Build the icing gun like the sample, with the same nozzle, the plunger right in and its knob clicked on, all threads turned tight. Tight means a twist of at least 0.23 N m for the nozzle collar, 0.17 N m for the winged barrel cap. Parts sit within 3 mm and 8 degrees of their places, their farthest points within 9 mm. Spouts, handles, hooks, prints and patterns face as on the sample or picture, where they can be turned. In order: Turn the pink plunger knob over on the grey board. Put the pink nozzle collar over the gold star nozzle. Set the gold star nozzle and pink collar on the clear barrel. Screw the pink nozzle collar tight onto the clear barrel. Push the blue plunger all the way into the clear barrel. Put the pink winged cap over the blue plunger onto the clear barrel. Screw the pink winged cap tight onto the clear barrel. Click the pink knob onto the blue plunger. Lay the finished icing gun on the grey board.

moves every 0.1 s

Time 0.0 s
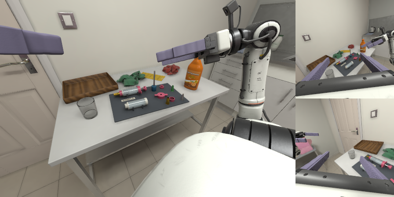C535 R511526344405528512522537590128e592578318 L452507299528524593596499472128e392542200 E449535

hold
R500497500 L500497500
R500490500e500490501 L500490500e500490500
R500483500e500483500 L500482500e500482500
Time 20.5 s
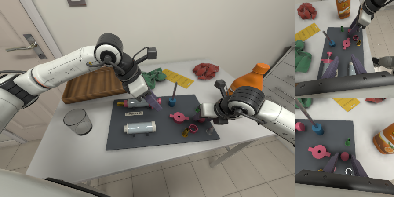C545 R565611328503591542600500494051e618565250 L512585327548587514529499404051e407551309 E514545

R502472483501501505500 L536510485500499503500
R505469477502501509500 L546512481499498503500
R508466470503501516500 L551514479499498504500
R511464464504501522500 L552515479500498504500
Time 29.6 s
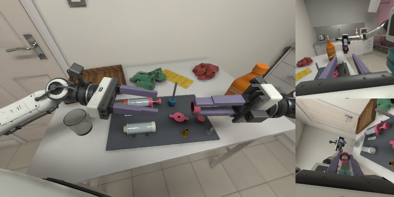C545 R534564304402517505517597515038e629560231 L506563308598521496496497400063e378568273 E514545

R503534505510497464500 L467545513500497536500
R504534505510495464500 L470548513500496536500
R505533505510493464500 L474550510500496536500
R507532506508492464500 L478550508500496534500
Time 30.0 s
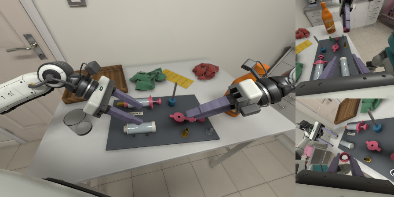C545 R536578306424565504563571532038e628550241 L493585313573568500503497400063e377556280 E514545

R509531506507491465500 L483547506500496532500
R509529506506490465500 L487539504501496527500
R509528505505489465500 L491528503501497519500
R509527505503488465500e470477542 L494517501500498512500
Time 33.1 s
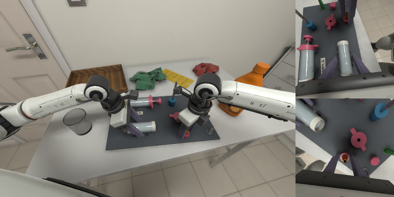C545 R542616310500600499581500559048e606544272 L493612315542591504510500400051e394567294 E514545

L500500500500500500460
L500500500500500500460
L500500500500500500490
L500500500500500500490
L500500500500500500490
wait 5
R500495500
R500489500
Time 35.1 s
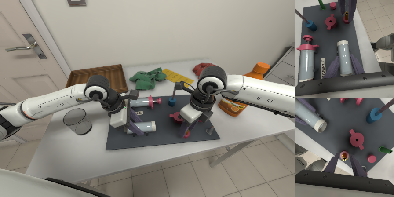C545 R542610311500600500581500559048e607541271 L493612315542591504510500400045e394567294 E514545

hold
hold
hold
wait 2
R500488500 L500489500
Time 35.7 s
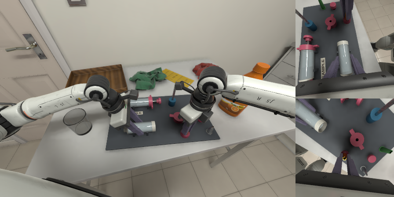C545 R542610310500600500581500559017e607541271 L493612315542591504510500400045e394567294 E514545

R500476500500499500500 L500478500
R499467500500496500500 L502469499497495498500
R497464501500490500500 L504468500493488496500
R492465502500473500500 L508476501485477493500
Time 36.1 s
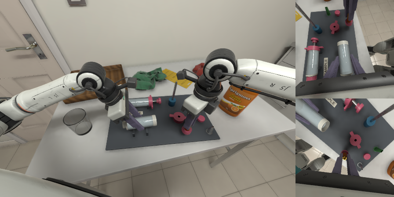C545 R542597311499600500576500565017e606535272 L494600315544590503518495402045e395564296 E514545

R487469503499456499500 L513487501476466490500
R485472504500448499500 L515493501471461489500
R484474504500446500500 L515494501470461489500
R485475504500446500500 L515494500468463490500
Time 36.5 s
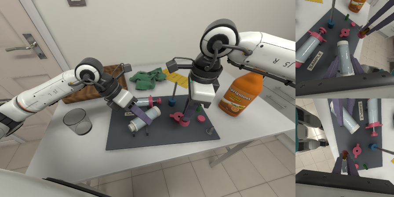C545 R535584312500600500512500599017e600530276 L500596315558581496561453436045e394567294 E514545

R485475504500446500500e485481507 L514494501466464491500
R484475504500446500500e485475505 L514494502465466493500
R484475504500446500500e484475504 L514494501464467494500
R485475504500446500500e484478503 L514494500461469494500
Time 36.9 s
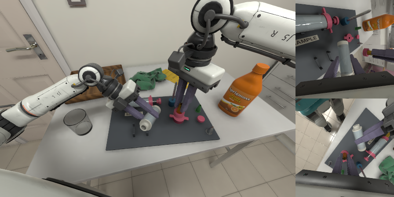C545 R528573314500600500435500576017e593521279 L506594316571570489571429507045e394571292 E514545

R485474504500446501500e484478502 L514493501460470494500
R484474504500446501500e482479502 L514493501459472496500
R484475504501446500500e482477500 L513493501458474497500
R484475504501445500500e481479500 L513493501458476497500
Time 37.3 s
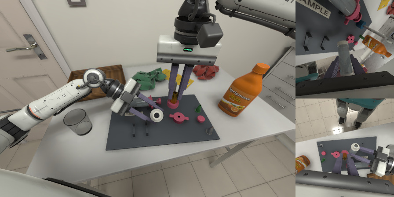C545 R521562316500600500400500503017e585511279 L512591316582555482548452574045e396575290 E514545

R485475504500446500500e481481499 L512494501459479498500
R485480504500448500500e481488501 L509495501466485499500
R487487503501453500500e484497504 L507496501476490499500
R492502502501470500500e493505504 L504498500488494499500
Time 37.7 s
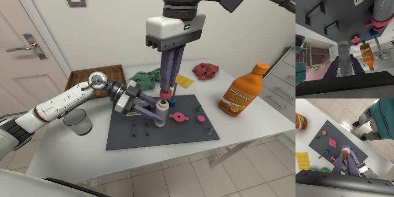C545 R515553317500600500427500432017e577506280 L517588317588543478526497597045e398577290 E514545

R497515501500488500500e501508503 L501499499496498500500
R500514500
R500505500 L500500500
hold
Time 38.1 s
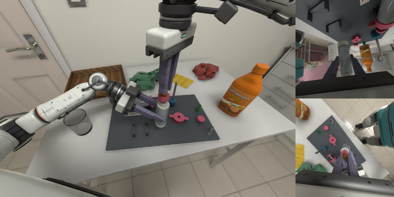C545 R514558318500600500434500425017e577508281 L517588316588542478524500597045e397578290 E514545

hold
hold
R501503499500499499500
R502506498499499498500
R502507498499500499500
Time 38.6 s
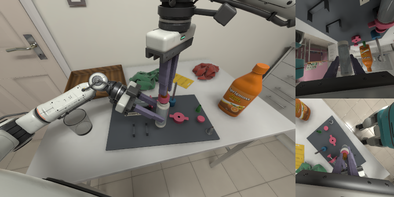C545 R514559317501600499435500424017e577509281 L517588316588542478524500597045e397578290 E514545

R501506499
R501506500
R500507500
R500507500
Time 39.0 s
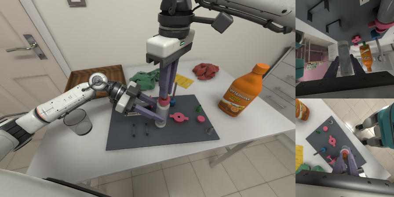C545 R515562317501600499435500424017e578510281 L517588316588542478524500597045e397578290 E514545

R500506500500500500532
R500504500
hold
hold
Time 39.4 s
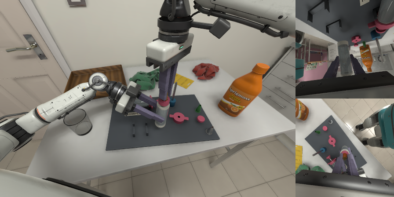C545 R515564317501600499435500424017e578511282 L517589316588542478524500597045e397578290 E514545

hold
hold
hold
hold
R500505500501499501500
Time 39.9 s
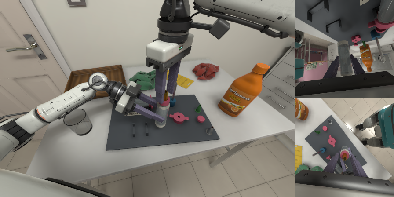C545 R515564317501600499435500424049e578511282 L517588316588542478524500597045e398578290 E514545

R500510500501498501500
R500511500501498501500
R499510500501498501500
R500506499
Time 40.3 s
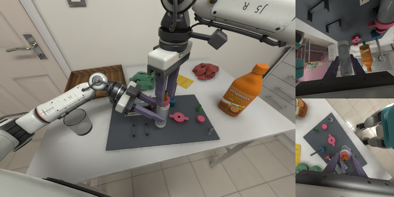C545 R515568317500600501437500422049e580513282 L517588316588542478524500597045e397578290 E514545

hold
R500500500
R500500501500500500460
R500500500500500500460
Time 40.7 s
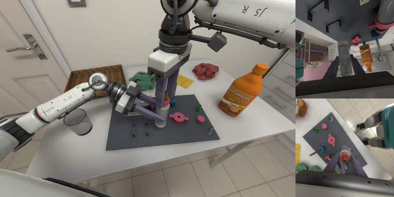C545 R515569317500600501437500422048e581514282 L517588316588542478524500597045e397578290 E514545

R500500500500500500460
R500500500500500500461
hold
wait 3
R500500500500513500500
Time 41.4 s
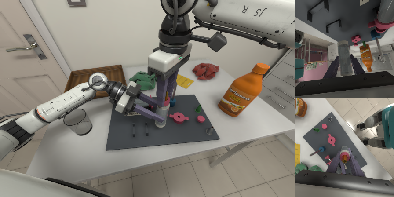C545 R515569317500600501435500424039e581514282 L517588316588542478524500597045e398578290 E514545

R500500500500528500500
R500500500500540500500
R500500500500548501500
R500500500500552501500e501490496
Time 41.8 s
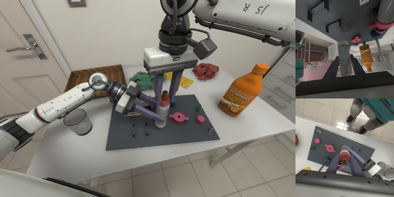C545 R515569317500600501402500478039e581512281 L517588316588542478524500597045e398578290 E514545

R500500500500553500500
R500500500500552500500
R500500500500552501500
R501500500500552501500e501489495
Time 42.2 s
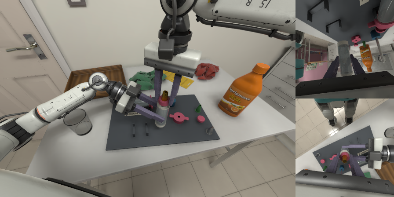C545 R515569317499600500416499555039e580508280 L517588316588543478524500597045e398577290 E514545

R501500500500552500500
R500500500500552500500
R500500501500552500500
R501500500500552500500
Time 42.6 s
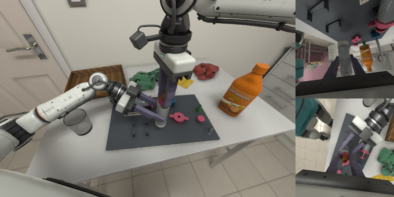C545 R514569317499600500481500598039e579503278 L517588316588543478524500597045e398577290 E514545

R501500500500553500500e497486494
R501500500500553500500
R500500500500552499500
R500500500500552499500
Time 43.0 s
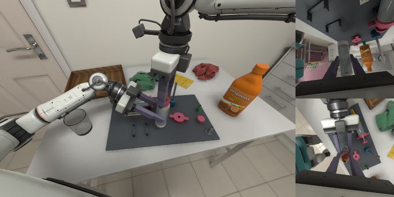C545 R514569317499600500558500582039e578498276 L517588316588542478524500597045e398578290 E514545

R501500500500552500500
R501500499500552500500e494485492
R501500499500552499500
R500500499500552499500
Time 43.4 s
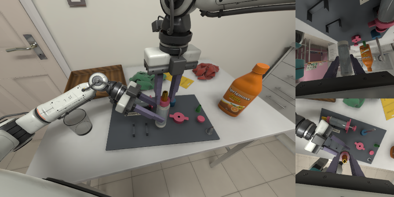C545 R515569317499600501599501516039e576493273 L517588316588542478525499597045e398578290 E514545

R500500499500552499500
R500500499500552500500
R500500499500552500500e488485491
R500500499499552500500
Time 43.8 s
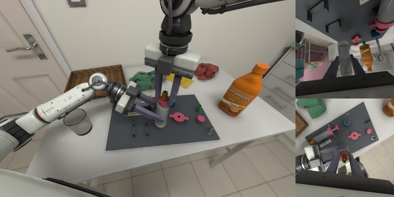C545 R515569317499600501580501440039e572487269 L517588316588542478525499597045e397578290 E514545

R500500499499552500500
R500500500499552500500
R500500499499552500500
R500500499499552500500e481487489
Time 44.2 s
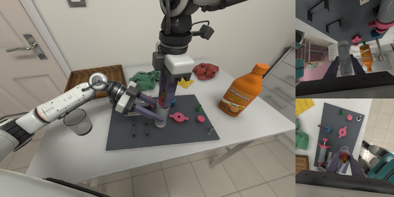C545 R515569317499600501512501401039e567481265 L517588316588542478524500597045e397578290 E514545

R499500499500552500500
R499500499500552500500
R500500500499548500500
R500500500499530500500
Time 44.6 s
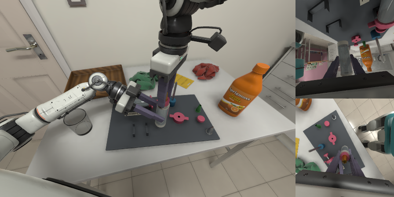C545 R515569317500600501443500418039e558476260 L517588317588542478524500597045e397578290 E514545

R500500500500510500500
hold
hold
R500500500500500500511
hold
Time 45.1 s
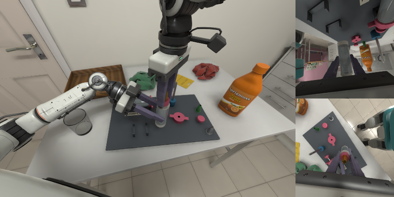C545 R515569317500600501440501420039e557476260 L517588316588542478524500597045e397578290 E514545

hold
hold
R500500500500492500500
R500500500500479500500
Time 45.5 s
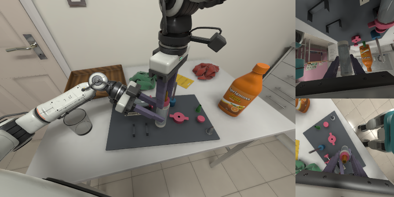C545 R515569317500600501448501415050e558476260 L517588316588542478524500597045e398578290 E514545

R500500500500466500500
R500500500500456500500
R500500500500450499500
R500500500500448499500
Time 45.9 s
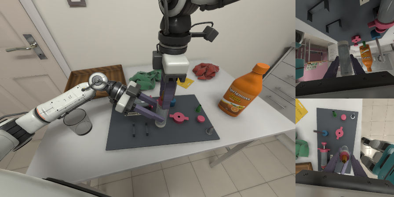C545 R515569317500600501514501401050e564480264 L517588316588542478524500597045e397578290 E514545

R500500500500448500500
R500500500500448500500
R500500500501448500500
R500500500501448500500
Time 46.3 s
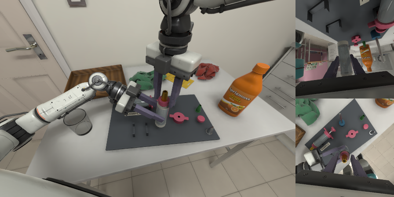C545 R515569317499600501581501441050e571486269 L517588316588542478524500597045e398578290 E514545

R500500500500447499500e509511507
R500500500500447499500
R500500500500448500500
R500501500500448500500
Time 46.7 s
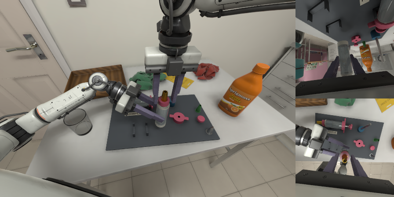C545 R515569317500600501598500518050e575492272 L517588316588542478524500597045e398578290 E514545

R500500500500448500500
R500500500500448499500e505511506
R500500500500448499500
R500500500500448500500
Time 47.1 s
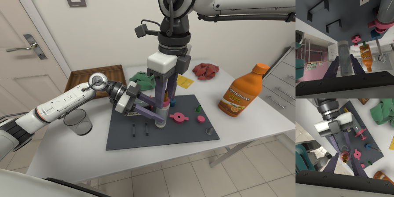C545 R515570317500600501555499583050e578497276 L517588316588542478524500597045e398578290 E514545

R500500500500448500500
R500500500500447500500e503510504
R500500500500447500500
R500500500500448500500
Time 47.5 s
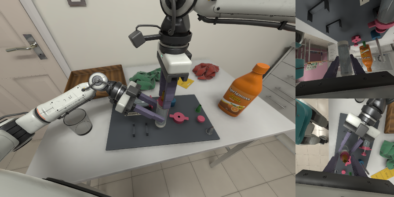C545 R515569317500600500478500598050e579502278 L517588316588542478524500597045e398578290 E514545

R500501500501448499500
R500501499501448499500
R500500499500447500500e502508503
R500500500500447500500
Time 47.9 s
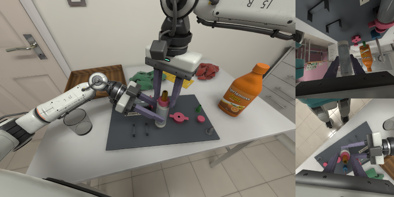C545 R515569317499600501414499552050e581507279 L517588316588542478524500597045e398578290 E514545

R500500501500448499500
R500500500500448499500
R500500500500448499500
R500500500500448499500
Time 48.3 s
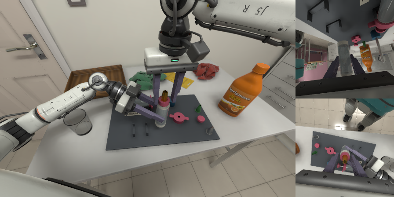C545 R515569317500600501403500475050e581512281 L517588316588542478524500597045e397578290 E514545

R499500500500447500500e500505502
R500500500500447500500
R500500500501460500500
R500500500500481500500
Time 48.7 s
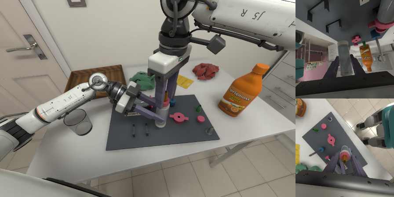C545 R515570317499600501439500421050e581515282 L517588316588542478524500597045e397578290 E514545

R500500500
hold
R500500500501500500460
R500500500501500500460
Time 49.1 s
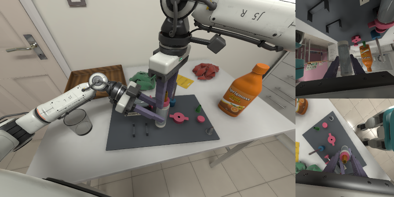C545 R515570317499600501441500420050e581515282 L517588316588542478524500597045e398578290 E514545

R500500500500501500460
hold
hold
R500500500500500500490
R500500500500500500490
R500500500500500500490
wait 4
